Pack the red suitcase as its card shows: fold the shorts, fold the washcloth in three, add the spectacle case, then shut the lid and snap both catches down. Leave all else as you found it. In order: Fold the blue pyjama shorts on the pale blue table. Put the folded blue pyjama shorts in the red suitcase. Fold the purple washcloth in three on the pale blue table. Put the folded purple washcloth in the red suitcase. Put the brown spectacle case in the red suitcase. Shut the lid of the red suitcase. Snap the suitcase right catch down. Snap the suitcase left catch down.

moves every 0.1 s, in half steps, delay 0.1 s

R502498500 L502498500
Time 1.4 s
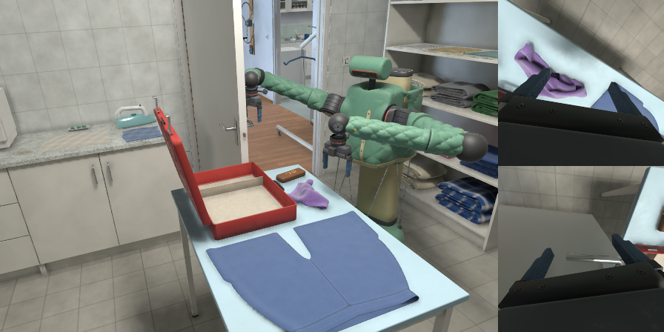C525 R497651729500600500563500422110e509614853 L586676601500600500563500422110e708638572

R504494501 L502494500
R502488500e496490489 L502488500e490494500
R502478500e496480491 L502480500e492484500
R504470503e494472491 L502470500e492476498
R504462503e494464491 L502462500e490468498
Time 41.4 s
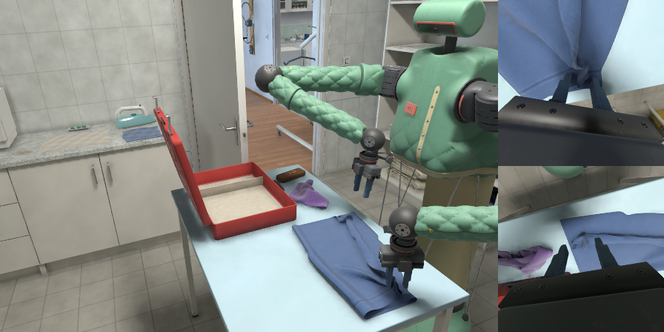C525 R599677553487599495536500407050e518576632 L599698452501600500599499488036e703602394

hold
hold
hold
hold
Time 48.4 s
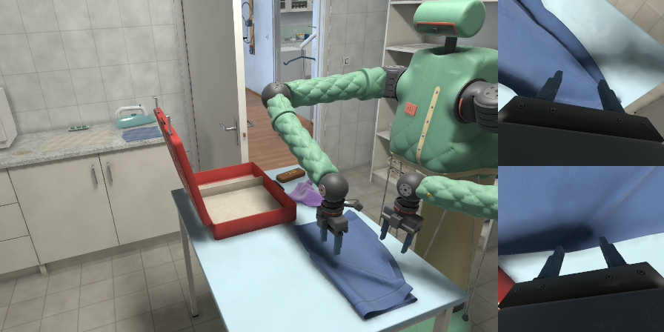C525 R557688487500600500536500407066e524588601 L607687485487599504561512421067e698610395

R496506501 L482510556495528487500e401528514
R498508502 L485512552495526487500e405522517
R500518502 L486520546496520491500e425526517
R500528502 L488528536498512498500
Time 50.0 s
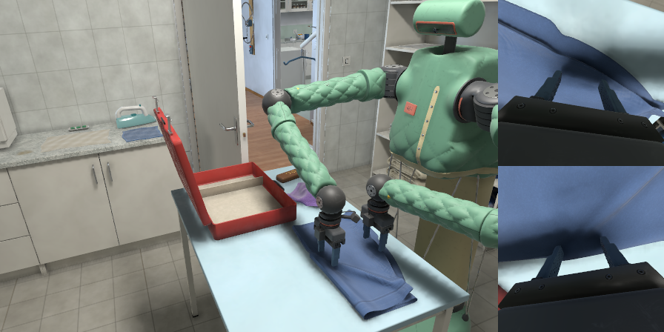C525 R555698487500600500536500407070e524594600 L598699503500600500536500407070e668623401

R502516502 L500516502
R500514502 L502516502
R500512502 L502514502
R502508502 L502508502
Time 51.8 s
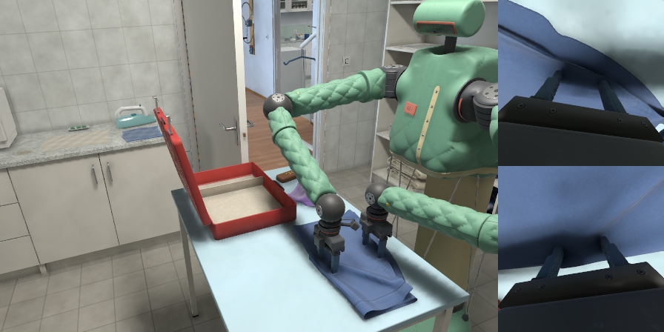C525 R555705487500600500536500407070e525599599 L598705503500600500536500407070e668626402

hold
R502500502500502500490 L500500502500500500490
R502500502500502500490 L500500502500500500490
R502502502500500500490 L502502502500500500490
L502502502500500500495
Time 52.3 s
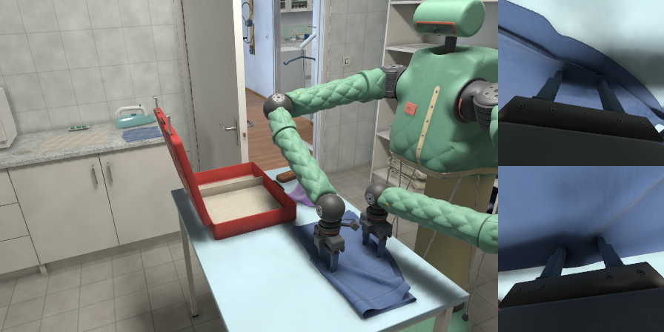C525 R555705487500600500536500407060e525599599 L598705503500600500536500407060e668626402

R501502504500500500494 L502502502500500500495
hold
hold
hold
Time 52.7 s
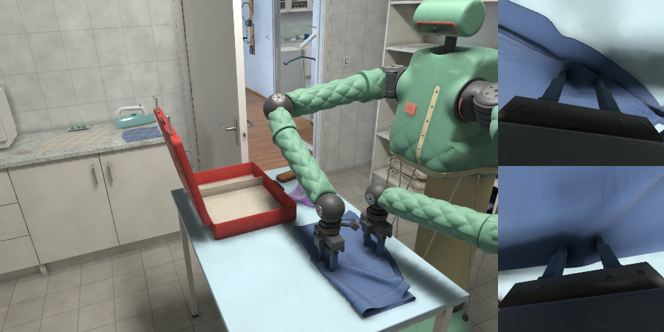C525 R555705487500600500536500407055e525599599 L598705503500600500536500407056e668626402

R502502502500500500492 L502504502500500500492
hold
R502504502500500500493 L502502502500500500492
hold
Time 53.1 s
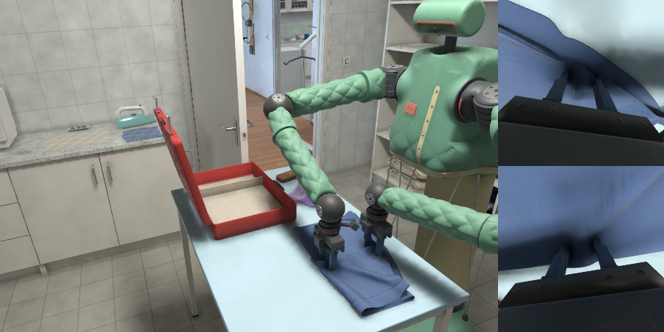C525 R555705487500600500536500407047e525599599 L598705503499600500536500407048e668626402

R502502502500500500492 L502502502500500500493
hold
R502502502500500500493 L502504502500500500492
hold
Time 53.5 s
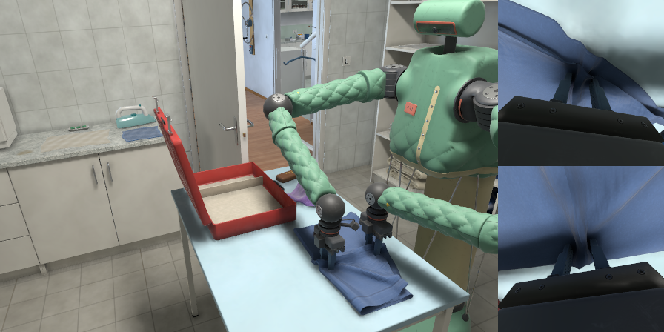C525 R555705487500600500536500407028e525599599 L598705503499600500536500407027e668626402

R501504504500500500491 L502502502500500500492
hold
R500502502500500500492 L502504500498500500492
hold
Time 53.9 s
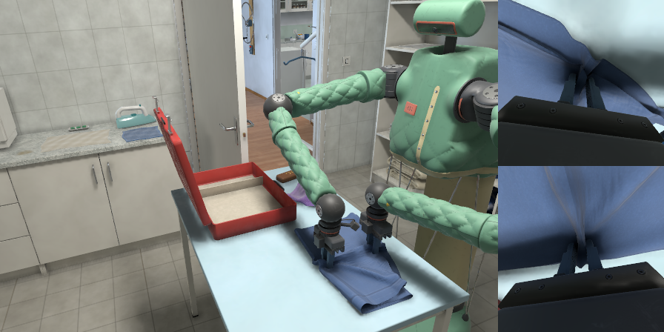C525 R555705487500600500536500407015e525599599 L598705503499600500536500407015e668626402

R502504502500500500493 L502504502500498500493
hold
R499504504500500502495 L504504503500500498495
R499502504500500502495 L504504503500500498495
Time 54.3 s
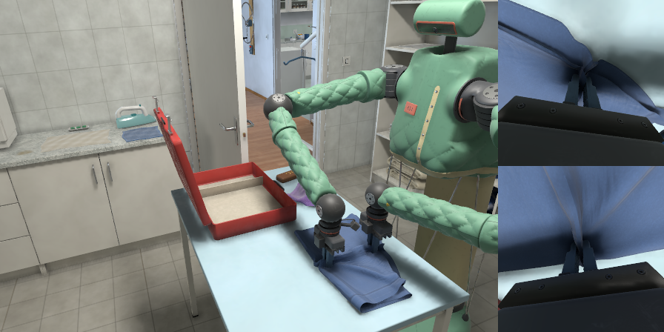C525 R555705487500600500535500407007e525599598 L597705503499600500536500407008e668627402

hold
hold
L504502503
R500504502500498500500
L504504503
R499502504
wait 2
R500494502 L504496503
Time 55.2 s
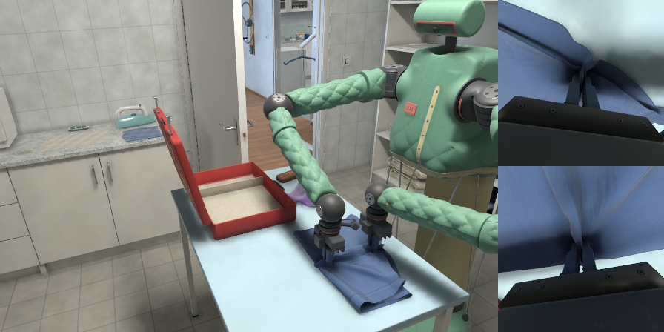C525 R555705487500600500536500407007e525599599 L597705503499600500536500407008e668627402

R500484502 L502486502
R498470502 L502470502
R498458502 L502458502498502500500
R500452502 L500452502
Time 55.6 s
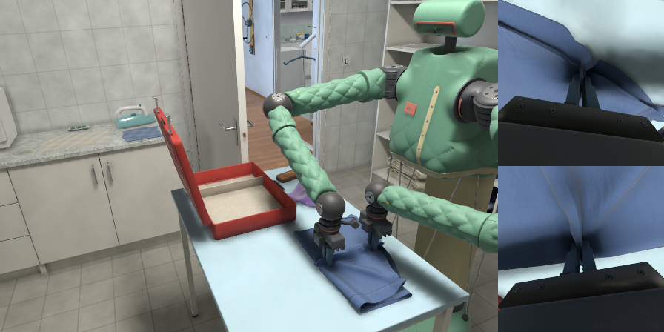C525 R555703487500600501536501407007e525597599 L597704503500600500536500407008e668626402

R499450504 L500450502
R500452502498500500500 L500450500
R500450500 L498452502
R500450502 L498452502
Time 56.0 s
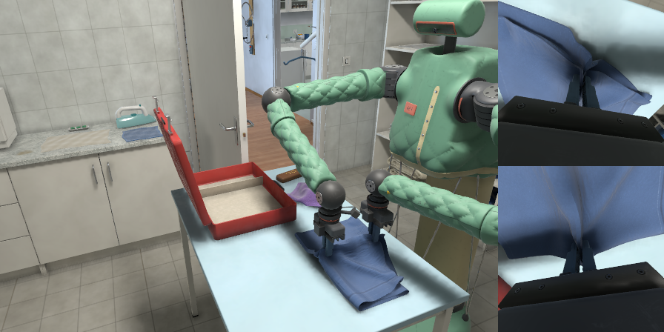C525 R555693487500600500536500407007e524592601 L597693503500600500536500407007e668622401

R500454502 L498454502e493474494
R500464502 L500462502e492480498
R500472502 L502474502
R502484502 L502486502
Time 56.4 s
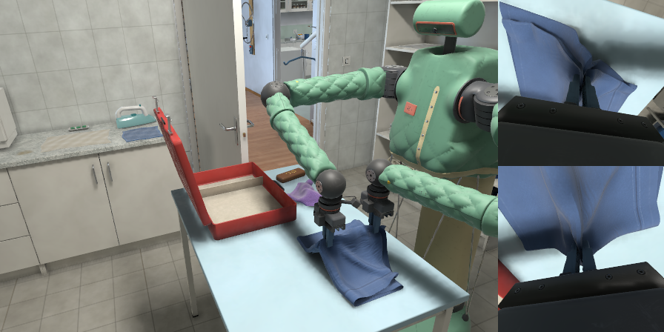C525 R554684486500600500536500407007e523587602 L596684502500600500536500407007e667617400

R502494502
hold
hold
hold
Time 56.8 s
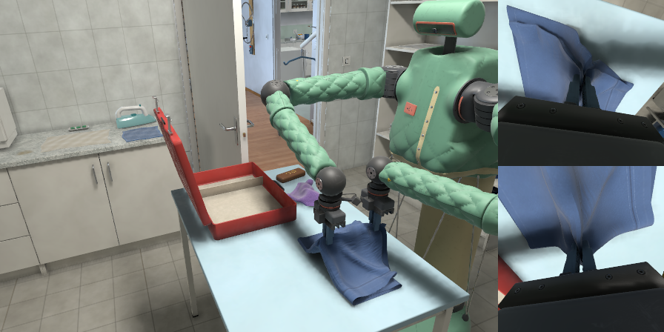C525 R554682486500600500536500407007e523586603 L596682502500600500536500407007e667617400

hold
R500486502 L500486502
R498474502 L498474500
R494454501500502502500 L496456497500502500500
R492440500500504502500 L495440497500504498500
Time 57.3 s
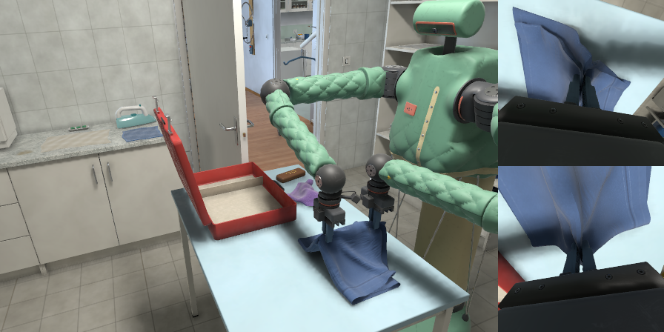C525 R554680486500600500536500407007e523585603 L596680502500600500536500407007e667616400

R490424500500504500500e502462498 L491426496500504498500
R485416501500504500500 L487418493500504500500
R484414501500506500500 L485414495500506500500e491458496
R483416503500508500500 L485416495498508500500e486458497
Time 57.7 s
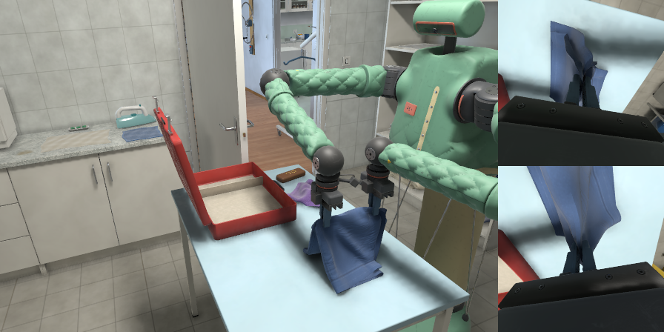C525 R551665486499600500533500406007e523575605 L594665501500600500533500406008e666609399

R478410508500512500500 L480412496498512500500
R474412515500514500500 L480412498500514500500
R471412523500516500500 L478412499500516500500
R470418528500518500500 L475418501500518500500
